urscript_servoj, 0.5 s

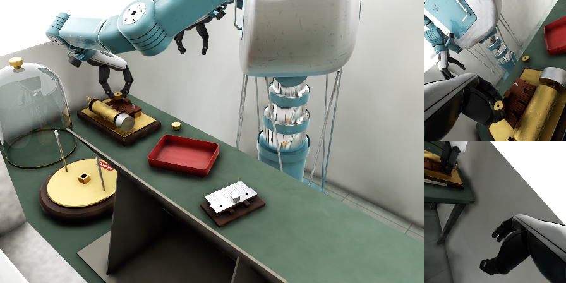R joints -2 13 -43 134 -22 -91 39, 323 -89 95, 0 0 -100, 100 0 0, 55, tips 15 12 124, 21 82 126, 4 82 125. L joints 60 25 -60 56 89 -98 -115, 468 195 70, 0 0 -100, 76 65 0, 17, tips 15 -30 124, 24 -62 125, 6 -62 125. Torso joints 311. Base. Camera -24 1139 617, 19 -80 -57, -98 -22 -1
servoj([-0.0380, 0.2211, -0.7453, 2.3398, -0.3876, -1.5853, 0.6789]) # right
rq_move(110) # right
set_thumb([0.015, 0.012, 0.124]) # right
set_index([0.021, 0.082, 0.126]) # right
set_middle([0.004, 0.082, 0.125]) # right
servoj([1.0547, 0.4342, -1.0445, 0.9825, 1.5589, -1.7063, -2.0021]) # left
rq_move(211) # left
set_thumb([0.015, -0.030, 0.124]) # left
set_index([0.024, -0.062, 0.125]) # left
set_middle([0.006, -0.062, 0.125]) # left
set_torso([0.311])
set_base([0.000, 0.000, 0.0000])

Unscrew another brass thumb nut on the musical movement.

rq_move(108) # right
set_thumb([0.015, 0.011, 0.124]) # right
set_index([0.021, 0.083, 0.126]) # right
servoj([0.7651, 0.7298, -0.8688, 1.5049, 1.4728, -1.1350, -1.0357]) # left
rq_move(253) # left
set_thumb([0.017, -0.049, 0.118]) # left
set_index([0.022, -0.051, 0.123]) # left
set_middle([0.006, -0.054, 0.122]) # left
